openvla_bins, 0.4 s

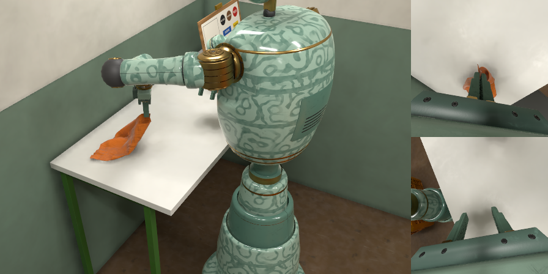R 5 -178 1877, -22 94 24, -77 -32 55, 53. L -235 -94 1769, -1 82 58, 8 57 -82, 3. Base. Camera 1075, 0 -82 -57

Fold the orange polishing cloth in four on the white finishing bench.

117 133 123 115 126 140 133 158 108 98 128 128 128 13 128 128 128
